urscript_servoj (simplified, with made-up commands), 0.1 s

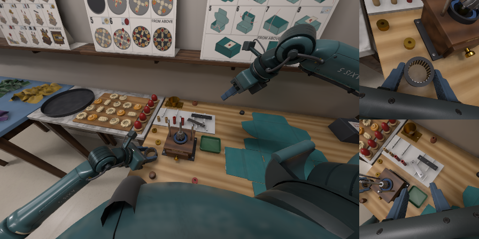R joints 125 90 -107 130 -90 76 25, 399 -329 277, 48 15 -87, 29 -96 -1, 44. L joints 31 36 -60 115 -134 55 -1, 406 11 30, 30 -60 -74, -90 -45 0, 57. Torso joints 441. Base. Head -20 46. Camera 105 -27 530, 66 -24 -72, -34 -94 0
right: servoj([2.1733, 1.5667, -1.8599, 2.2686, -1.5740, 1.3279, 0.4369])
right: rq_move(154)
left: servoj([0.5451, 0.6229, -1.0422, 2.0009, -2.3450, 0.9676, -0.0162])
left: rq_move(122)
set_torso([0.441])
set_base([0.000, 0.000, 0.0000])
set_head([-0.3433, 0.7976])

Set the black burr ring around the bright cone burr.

right: servoj([2.1737, 1.5681, -1.8596, 2.2692, -1.5737, 1.3283, 0.4362])
left: servoj([0.5680, 0.6487, -1.0087, 2.0910, -2.3349, 1.0417, 0.0468])
left: rq_move(145)
set_base([0.000, 0.000, -0.0001])
set_head([-0.3418, 0.7977])
